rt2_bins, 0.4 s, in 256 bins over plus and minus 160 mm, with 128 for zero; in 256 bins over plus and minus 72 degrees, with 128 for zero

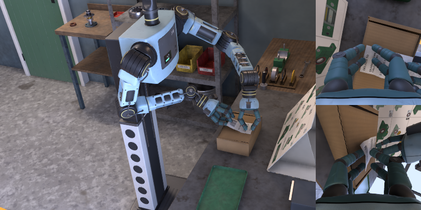R 389 -21 102, 86 -5 -51, 51 -3 86, 10, tips 18 -16 131, 19 10 130, -19 13 131, -19 -14 131. L 483 -42 94, 10 -40 -91, -98 -17 -3, 14, tips 18 15 131, 19 -15 131, -19 -14 131, -19 16 131. Base. Camera 762 -1393 1160, -39 74 -55, 91 39 -13

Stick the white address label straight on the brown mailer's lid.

0 114 129 130 128 127 128 202 128 124 128 128 137 129 128 135 129 128 120 128 128 128 128 128 128 128 223 128 128 128 128 128 128 128 129 127 128 127 127 128 128 128
